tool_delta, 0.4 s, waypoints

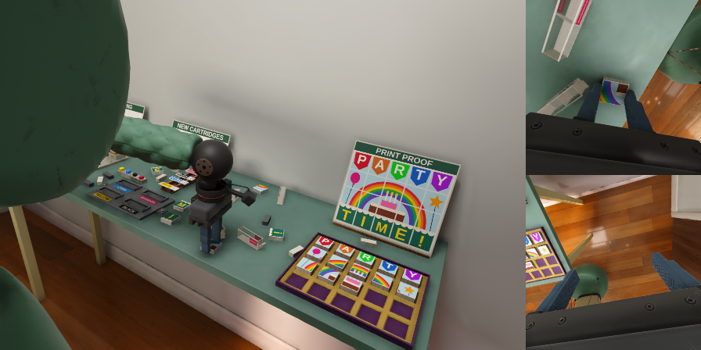R 587 217 391, 0 100 0, 85 0 -53, 110. L -87 491 661, 0 100 -1, -39 -1 -92, 35. Base. Camera 511, 3 42 91, 100 -7 0

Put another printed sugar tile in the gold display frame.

R499500500 L510500466501501507495 B500500500
